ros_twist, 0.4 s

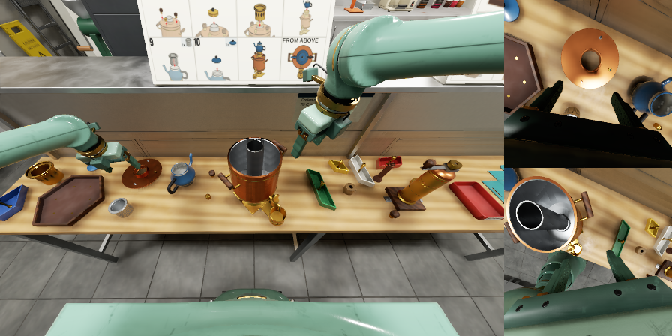R 449 -137 308, 14 9 -99, 58 -82 1, 66. L 530 471 120, 20 3 -98, 16 -99 1, 89. Base. Head 0 52. Camera 148 0 602, 62 0 -78, 0 -100 0

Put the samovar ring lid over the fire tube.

right_twist: {linear: {x: -0.053, y: -0.236, z: -0.020}, angular: {x: -0.06, y: 0.11, z: -0.31}}
right_gripper: {position: 0.066}
left_twist: {linear: {x: 0.107, y: 0.016, z: -0.116}, angular: {x: 0.04, y: -0.15, z: 0.25}}
left_gripper: {position: 0.089}
cmd_vel: {linear: {x: 0.000, y: 0.000}, angular: {z: 0.000}}
head: {pan: 0.00, tilt: 0.00}
